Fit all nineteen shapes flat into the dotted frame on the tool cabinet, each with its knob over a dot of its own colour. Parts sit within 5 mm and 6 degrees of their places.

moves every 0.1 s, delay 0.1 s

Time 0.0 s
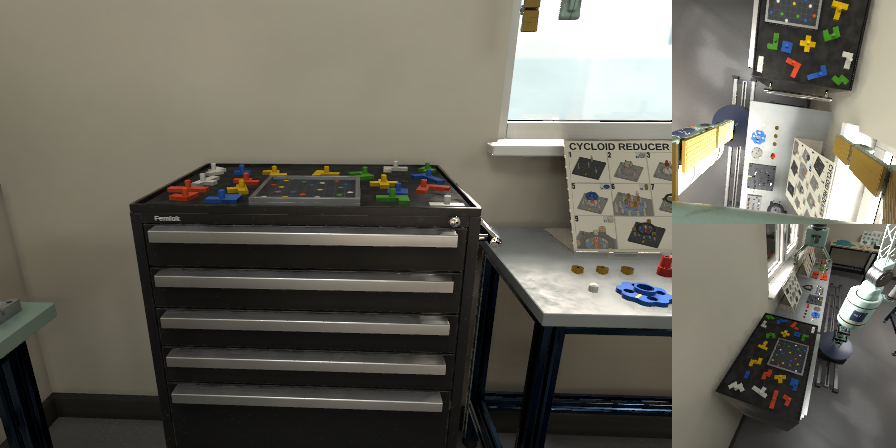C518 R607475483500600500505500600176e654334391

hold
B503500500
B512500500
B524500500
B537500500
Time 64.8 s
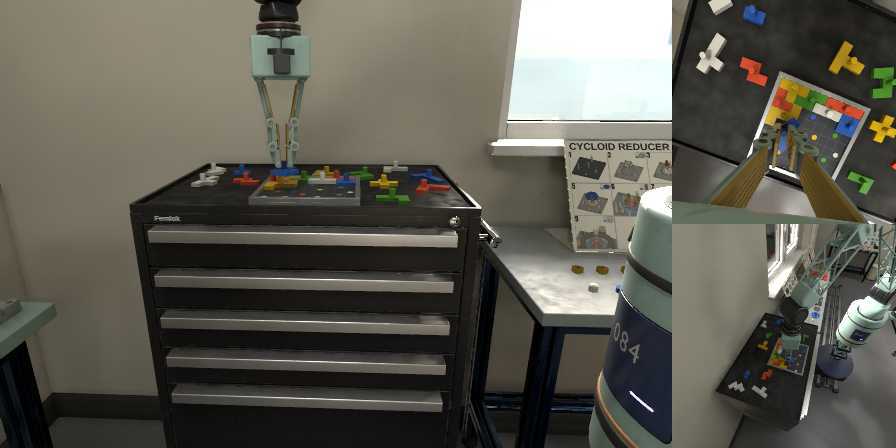C518 R474540486500600500599500512011e533370429

R520500514500539499500
R519502513500538499500
R518502512500536499500
R515502509501530499500
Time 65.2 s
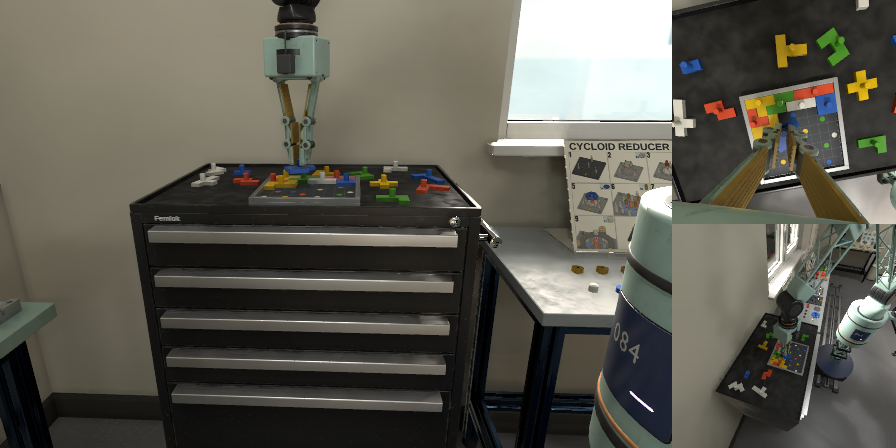C518 R482540491500600499590500456011e538370432

R511503507501522500500
R507504505500514500500
R504503503500507499500
R501502501500503499500
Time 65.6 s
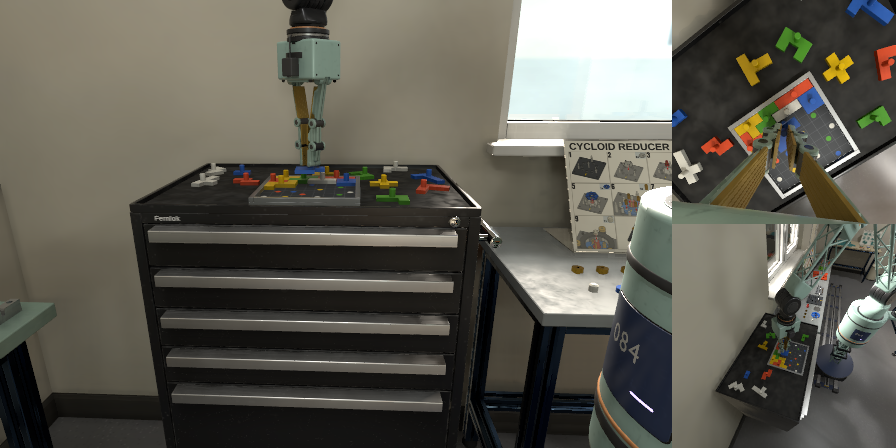C518 R487541494500600500569500428011e540370434

R500500500
hold
hold
R500506500
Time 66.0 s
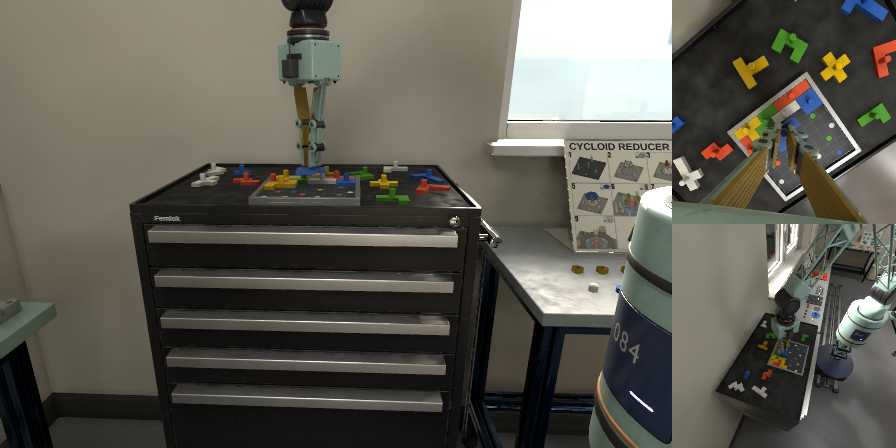C518 R488541495500600500567500426011e540370435

R500513500
R500516500
R500513500
R500509501
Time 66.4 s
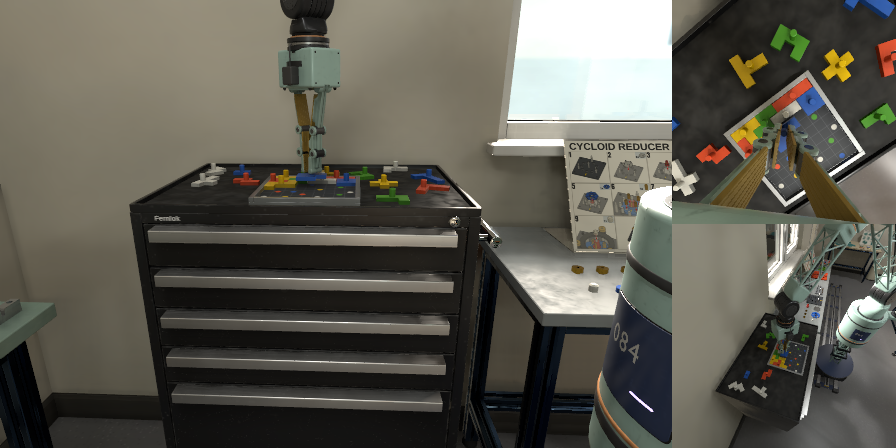C518 R488546495501600500568499426011e538372436

R499507501
R499505501
R498503501
hold
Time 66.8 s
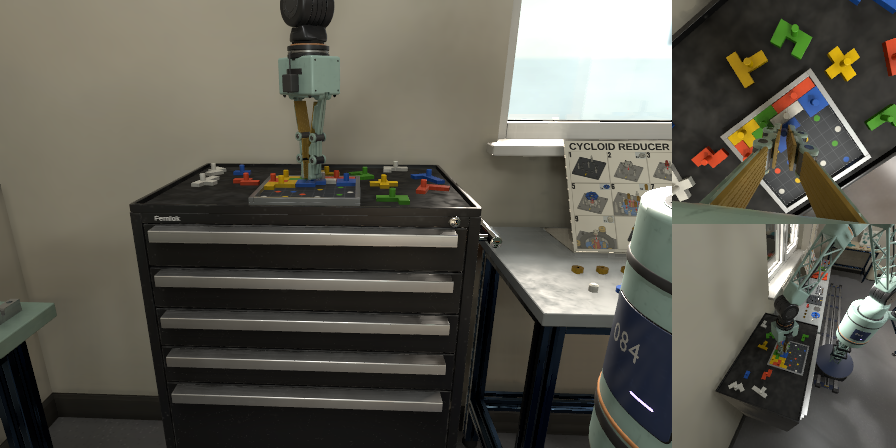C518 R488549495501600500568499426011e537374438

hold
R500500501500500500510
hold
hold
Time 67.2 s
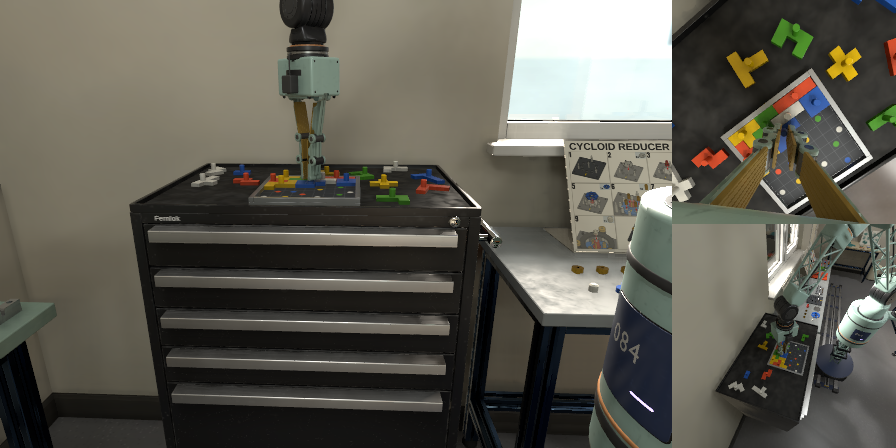C518 R487549495501600500568499426011e537374438

hold
hold
hold
R500491500
R501483499500500500508
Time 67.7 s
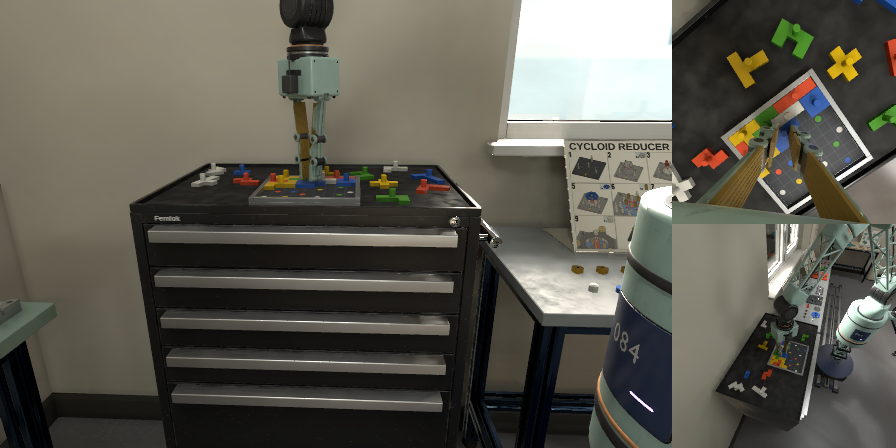C518 R487549495501600500568499426022e537375438

R507482495
R516489490500499500500
R529494482500497500500
R541495473500496500500
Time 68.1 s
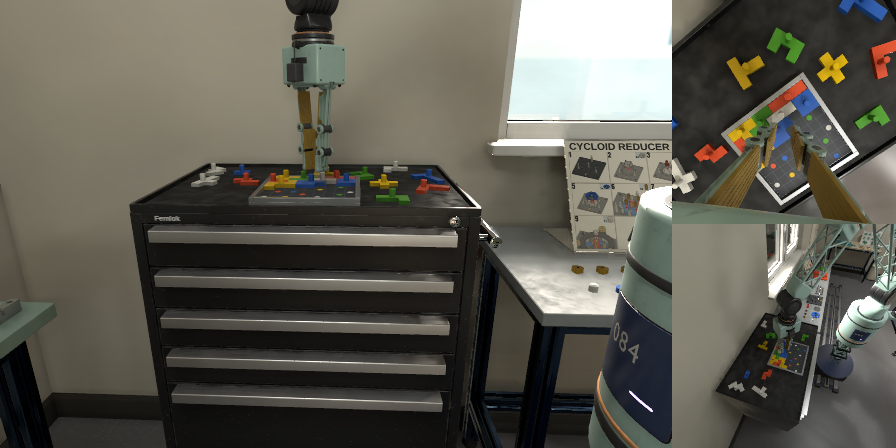C518 R492543493500600500568500427029e541370435

R551497467500496500500
R555499465499496499500
R556501465499496499500
R552503467499496499500
